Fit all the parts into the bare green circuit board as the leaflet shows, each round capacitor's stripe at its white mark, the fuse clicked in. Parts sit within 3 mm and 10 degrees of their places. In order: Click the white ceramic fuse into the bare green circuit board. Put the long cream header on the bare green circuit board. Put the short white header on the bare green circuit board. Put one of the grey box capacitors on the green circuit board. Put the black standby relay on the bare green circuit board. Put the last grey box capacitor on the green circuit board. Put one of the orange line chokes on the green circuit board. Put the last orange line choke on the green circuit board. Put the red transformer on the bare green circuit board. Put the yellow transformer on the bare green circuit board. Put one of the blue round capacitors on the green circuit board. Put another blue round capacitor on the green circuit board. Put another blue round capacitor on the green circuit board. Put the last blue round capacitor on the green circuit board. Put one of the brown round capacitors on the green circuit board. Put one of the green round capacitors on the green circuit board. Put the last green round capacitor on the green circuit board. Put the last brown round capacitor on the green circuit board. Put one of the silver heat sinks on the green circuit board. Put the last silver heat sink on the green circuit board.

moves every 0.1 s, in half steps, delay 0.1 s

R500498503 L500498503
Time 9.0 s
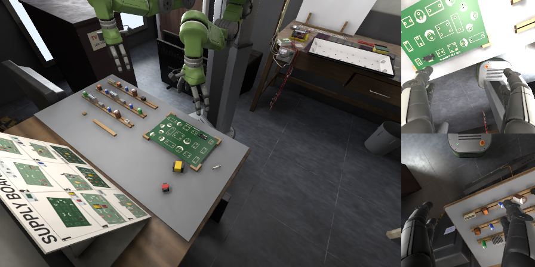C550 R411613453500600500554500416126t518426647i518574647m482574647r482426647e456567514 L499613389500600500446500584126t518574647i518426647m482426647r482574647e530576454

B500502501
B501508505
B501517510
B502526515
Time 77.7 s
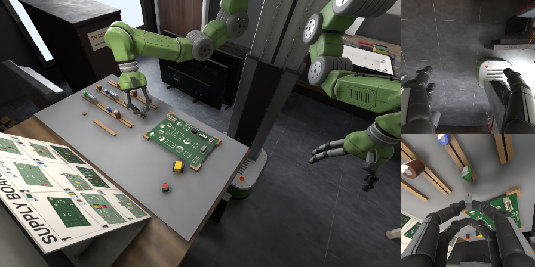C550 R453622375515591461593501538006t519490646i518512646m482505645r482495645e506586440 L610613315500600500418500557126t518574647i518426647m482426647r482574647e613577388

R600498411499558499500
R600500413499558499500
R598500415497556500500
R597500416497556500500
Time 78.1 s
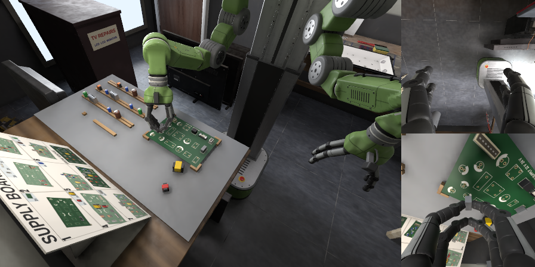C550 R474622356498591459600501497006t519490646i518512646m482505645r482495645e518592439 L610613315500600500418500557126t518574647i518426647m482426647r482574647e613576388

R594500422497554497500
R585500430497548497500
R571502442497540500500
R555504456497532500500
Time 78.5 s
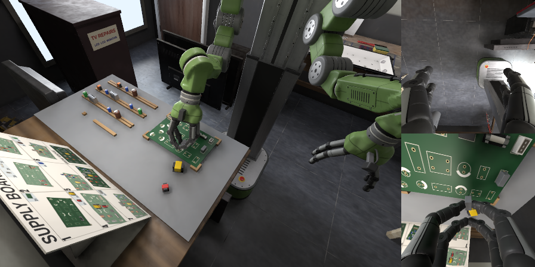C550 R493622339483591462591500459006t519490646i518512646m482505645r482495645e525593431 L610613315500600500418500557126t518574647i518426647m482426647r482574647e613576388

R537514472499520499500
R522520486499512499500
R510522496
R501518501
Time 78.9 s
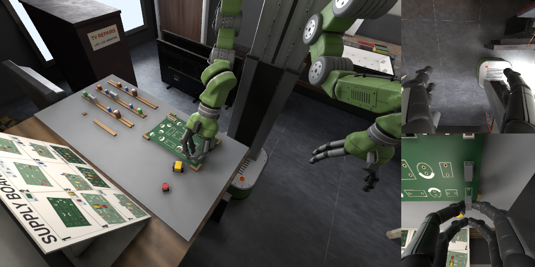C550 R502625331476591465583500444006t519490646i518512646m482505645r482495645e528593426 L610613315500600500418500557126t518574647i518426647m482426647r482574647e613576388

R498512504500500500500
hold
hold
hold
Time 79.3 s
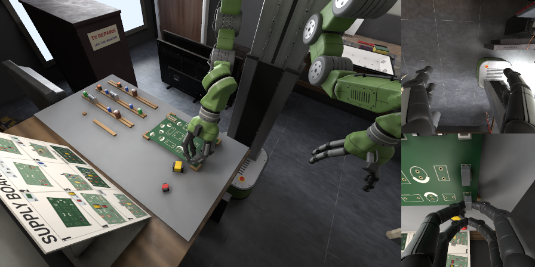C550 R502628331476591465582500443006t519490646i518512646m482505645r482495645e528594426 L610613315500600500418500557126t518574647i518426647m482426647r482574647e613576388

hold
hold
R498500504
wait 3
R499500501
R497502503500498500500
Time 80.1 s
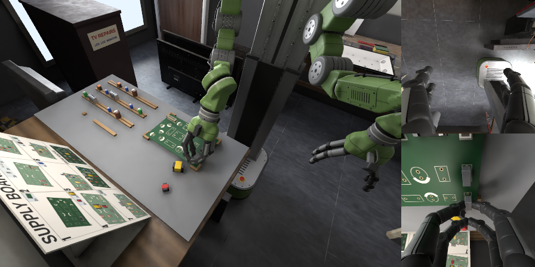C550 R502628331476591465582500443006t519490646i518512646m482505645r482495645e528594426 L610613315500600500418500557126t518574647i518426647m482426647r482574647e613576388

R497504503500496500500
R499504501
R500504503
R500506503
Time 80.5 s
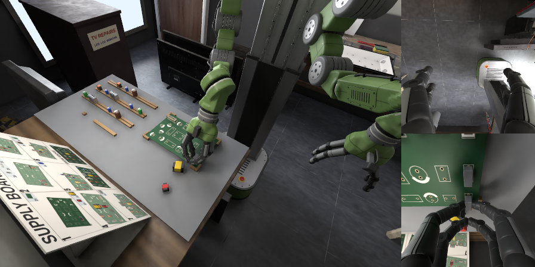C550 R501629331476591465583500445006t519490646i518512646m482505645r482495645e528594426 L610613315500600500418500557126t518574647i518426647m482426647r482574647e613576388

R500506503
R500504503
R500502503
hold
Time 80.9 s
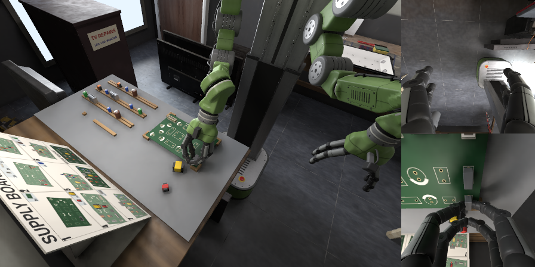C550 R501631331476591465583500445006t519490646i518512646m482505645r482495645e528594427 L610613315500600500418500557126t518574647i518426647m482426647r482574647e613576388

hold
Rt500512495i501482493m500485493r500515493
R500498503t500499500i500499500m500499500r500501500
Ri500501500m500501500r500499500
Rt500499500i500501500m500501500r500499500
Rt500499499i500501499m500501499r500499499
R499498501t500498499i500502499m500502499r500498499
R499490501t500494499i500506499m500508500r500492500
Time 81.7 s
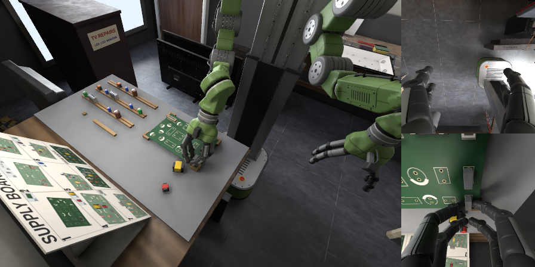C550 R501630331476591465583500445011t519487646i518515647m482507646r482492646e528594427 L610613315500600500418500557126t518574647i518426647m482426647r482574647e613576388

R500482503t500497500i500503500m500506501r500494501
R498470504t500493500i500507500m500510501r500490501
R494462508t500493501i500507501m500511501r500490501
R482470516501500499500i500505500r500491500
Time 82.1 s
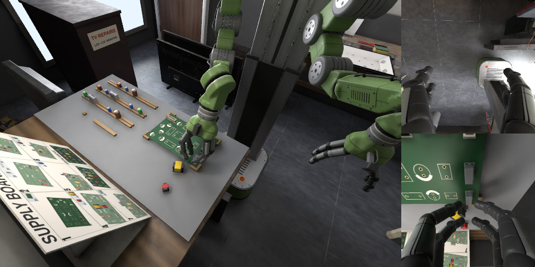C550 R501626332476591465583500445023t519481646i518520646m482516646r482484646e528594426 L610613315500600500418500557126t518574647i518426647m482426647r482574647e613576388

R469484528503500497500r500494500
R447494545504500496500t500499500
R427498560507500496500
R408500574509502495500
